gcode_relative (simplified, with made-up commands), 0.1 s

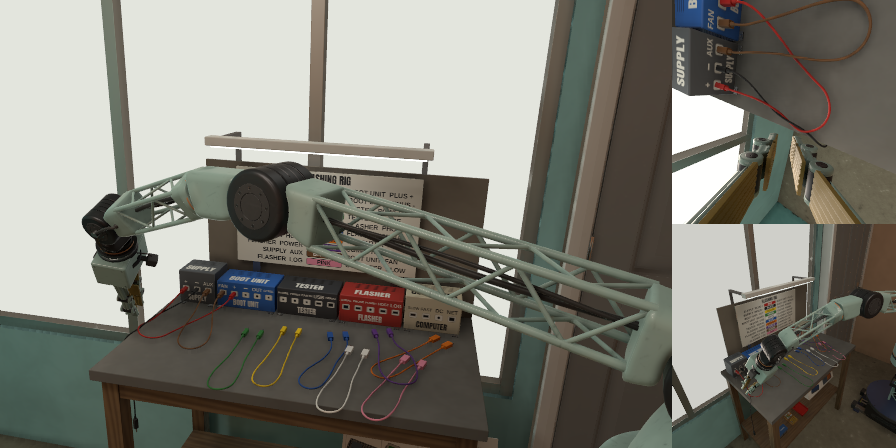R 1122 -570 83, 20 -48 -85, -5 86 -50, 22. Camera 386 554 694, 16 -94 -28, -98 -18 4

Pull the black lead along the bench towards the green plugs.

G91 G1 X5.8 Y6.3 Z-1.0 A0.4 B-2.1 C-2.7 S22.0
